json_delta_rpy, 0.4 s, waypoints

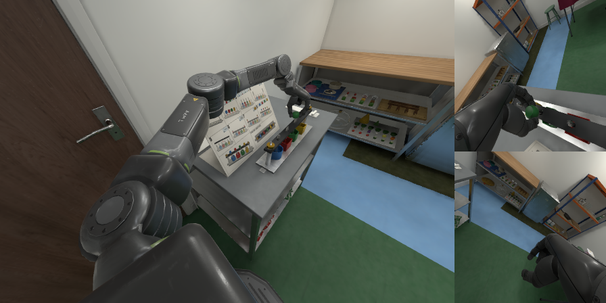R 474 -370 323, 0 0 -100, 100 0 0, 12, tips 14 28 125, 15 66 126, 6 43 74, -10 41 66, -22 39 60. L 684 340 149, 2 1 -100, -79 61 -1, 20, tips 15 -30 124, 24 -64 124, 7 -65 124, -10 -43 55, -22 -42 51. Base. Head 50 41. Camera 97 64 521, 42 58 -70, 76 -64 -8

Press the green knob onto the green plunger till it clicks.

{"right": {"position": {"x": -1.0, "y": -0.4, "z": 0.2}, "thumb": {"thumb_x": 0.1, "thumb_y": -0.1, "thumb_z": 0.0}, "index": {"index_x": -0.2, "index_y": -0.2, "index_z": -0.1}, "middle": {"middle_x": -0.1, "middle_y": 0.0, "middle_z": -0.2}, "little": {"little_x": 0.5, "little_y": -0.2, "little_z": -0.7}}, "left": {"position": {"x": 0.2, "y": -0.4, "z": -13.6}, "rotation": {"roll": 0.4, "pitch": -0.3, "yaw": 0.0}, "grip": 0.05, "thumb": {"thumb_x": 3.4, "thumb_y": -29.1, "thumb_z": -11.6}, "index": {"index_x": -2.3, "index_y": 12.9, "index_z": -3.8}, "middle": {"middle_x": -1.1, "middle_y": 13.2, "middle_z": -5.7}, "ring": {"ring_x": -0.1, "ring_y": -0.2, "ring_z": -0.4}, "little": {"little_x": 0.7, "little_y": 0.8, "little_z": 0.9}}, "head": {"pan": -0.1, "tilt": 0.0}}
